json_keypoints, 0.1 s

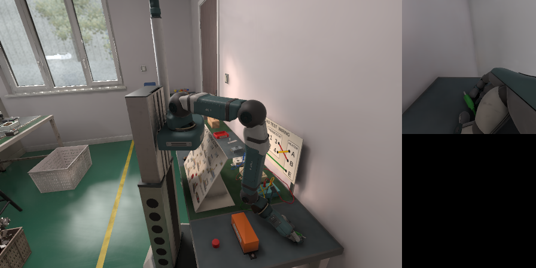R 546 -268 800, 75 16 -64, 21 -98 0, 20, tips 16 22 106, 17 71 108, 6 43 74. Base. Camera 234 -839 1491, -10 91 -40, 100 9 -4
{"arm": {"points": [456.5, -286.6, 877.0, 542.4, -247.9, 800.0, 550.6, -287.2, 799.9], "thumb": [16.4, 22.1, 106.4], "index": [16.6, 71.3, 108.0], "middle": [6.4, 43.4, 74.4]}, "base": [0.0, 0.0, 0.000]}

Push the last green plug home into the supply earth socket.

{"arm": {"points": [463.5, -278.5, 875.9, 548.4, -237.5, 798.9, 557.7, -276.7, 798.8], "thumb": [16.4, 22.7, 107.2], "index": [16.3, 71.2, 107.9], "middle": [6.4, 43.3, 74.4]}, "base": [-0.1, 0.0, 0.000]}
